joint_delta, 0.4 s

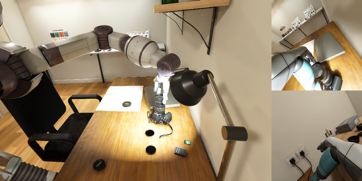R joints -5 17 50 134 48 -33 63, 461 -577 916, 88 32 -35, 39 -90 17, 119, tips 21 -14 152, 30 130 154, 6 130 155. L joints 131 35 -112 89 85 -105 147, 775 242 903, -8 -8 -99, 12 -99 7, 52, tips 21 -9 153, 21 -107 155, 9 -54 93. Torso joints 384. Base. Camera 571 -462 1348, 7 88 -47, 99 -13 -9

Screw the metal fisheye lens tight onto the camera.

R499501500499502501500500t500500500i500500500 L504492492489514492508499t500500500i500500500m500500500 B500500500
